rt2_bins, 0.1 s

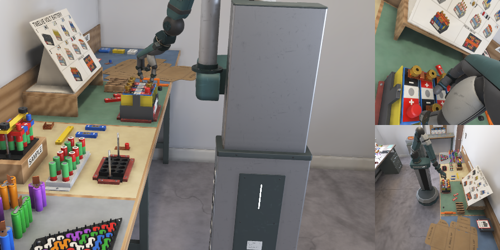R 316 389 986, 0 -1 -100, 58 82 -1, 20, tips 16 22 124, 15 71 125, 6 43 74. Base. Camera -1255 207 1431, 93 1 -37, 3 -100 4

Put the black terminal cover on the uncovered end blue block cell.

0 145 132 130 128 128 121 202 128 128 128 128 128 128 128 128 128 128 128 128
